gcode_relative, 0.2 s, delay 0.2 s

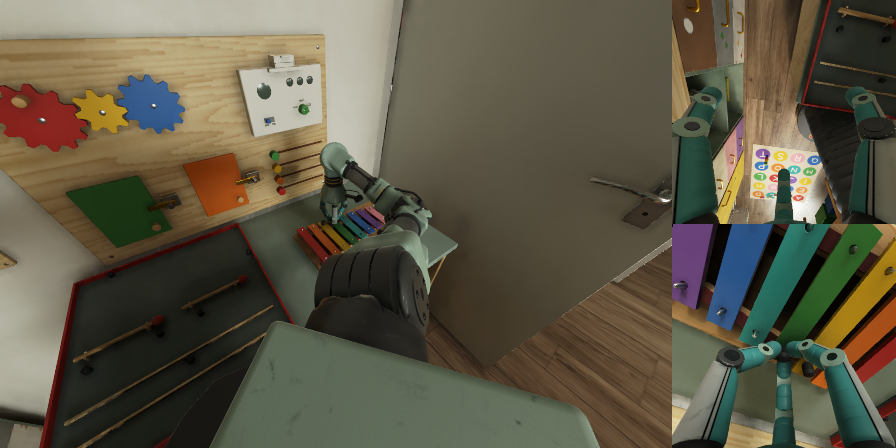R 221 -688 61, 0 0 -100, 64 77 0, 9, tips 0 -12 146, 10 5 146, -12 7 146. L 577 117 291, 0 0 -100, 0 -100 0, 142, tips 0 82 147, 71 -41 147, -71 -41 147. Base. Head -75 41. Camera 47 -84 592, 20 -72 -66, -96 -27 0

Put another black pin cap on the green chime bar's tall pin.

T1 G91 G1 X0.0 Y0.0 Z0.0 A0.0 B0.0 C0.0 S15.5
T1 M100 (thumb) 0.0 -3.2 0.4
T1 M100 (index) 2.8 0.9 0.4
T1 M100 (middle) -2.3 1.3 0.4
